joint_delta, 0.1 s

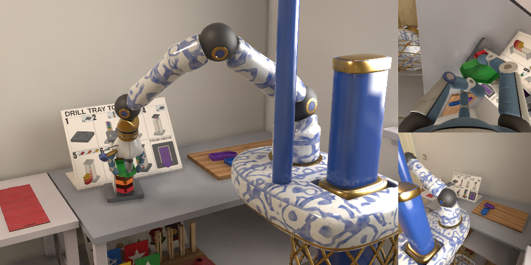R joints -96 50 -43 97 19 39 65, 345 429 137, 34 -8 -94, 91 -21 35, 53, tips 0 28 103, 33 17 147, -33 17 147. Torso joints 585. Base. Camera -951 909 688, 83 -47 -29, -50 -87 -2

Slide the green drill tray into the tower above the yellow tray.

R518501506493500501486485t500500499i477497494m524498494 B500500500
